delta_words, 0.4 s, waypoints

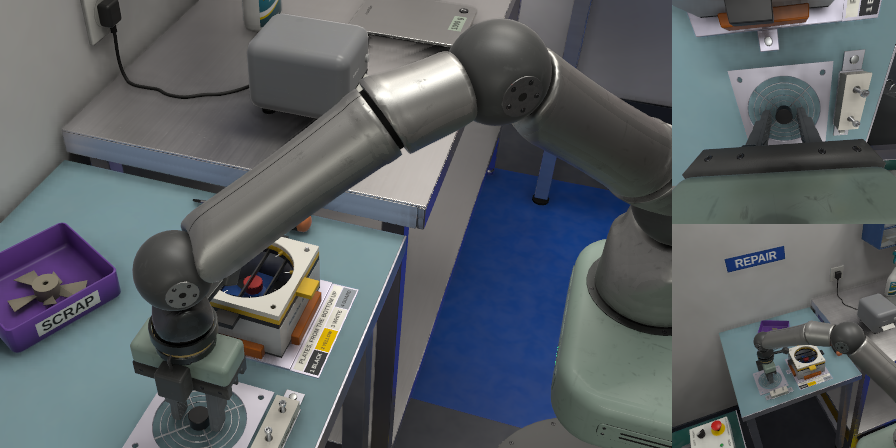R -155 767 570, 0 100 0, 95 0 -32, 37. Base. Camera 1586, 0 65 76, 100 0 0

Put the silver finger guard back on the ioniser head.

R down 2 tipaway 0 close 37 B500500500
